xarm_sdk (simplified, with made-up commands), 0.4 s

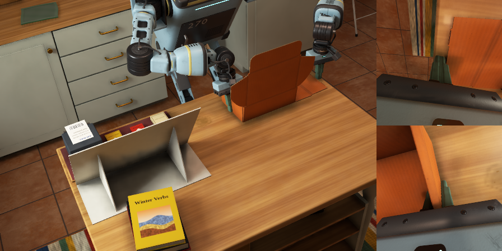R 526 -120 17, 26 0 -96, 0 -100 0, 9. L 522 293 12, 1 -1 -100, -13 -99 1, 0. Base. Camera 1814 -822 1163, -71 28 -64, 43 90 -9
right.set_servo_cartesian([526.2, -119.8, 17.4, 179.9, -15.3, 0.3])
right.set_gripper_position(72)
left.set_servo_cartesian([521.8, 293.1, 12.1, 179.7, -0.4, -7.5])
left.set_gripper_position(0)
base.move(0.0, 0.0, 0.0)

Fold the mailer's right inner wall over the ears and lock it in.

right.set_servo_cartesian([540.3, -120.5, 8.5, 179.8, -25.7, 0.2])
right.set_gripper_position(65)
left.set_servo_cartesian([521.7, 293.1, 5.3, 179.5, -0.2, -7.5])
